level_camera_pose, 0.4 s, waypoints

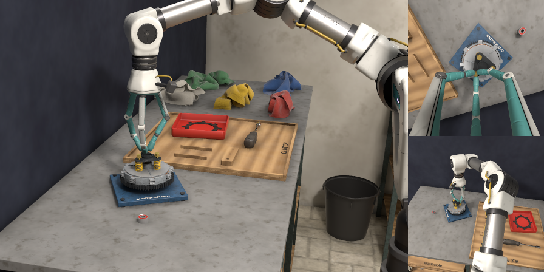R -135 504 1314, 0 100 -1, -89 0 -45, 7, tips 0 -10 199, 9 4 199, -9 5 200. Base. Camera 609, 1 34 94, 100 -2 0
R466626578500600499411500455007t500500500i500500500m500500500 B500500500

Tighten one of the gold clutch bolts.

R466624578500600500469500405014t500497500i503501500m497502500
